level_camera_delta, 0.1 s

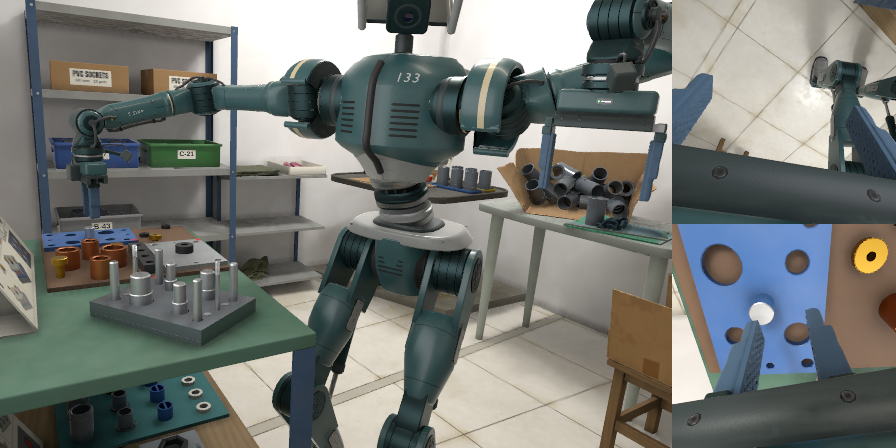R -566 273 1181, 0 100 0, 67 0 -74, 36. L 344 82 664, 0 100 0, -83 0 55, 110. Base. Camera 361, 1 22 97, 100 -5 0

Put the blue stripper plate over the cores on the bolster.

R487515515500509501500 B500500500
